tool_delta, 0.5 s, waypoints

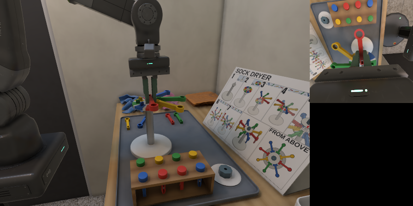R -20 167 477, 0 100 0, -99 0 -17, 11. Base. Camera 396, -1 36 93, 100 4 0

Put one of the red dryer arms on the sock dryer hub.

R499500513500501501489
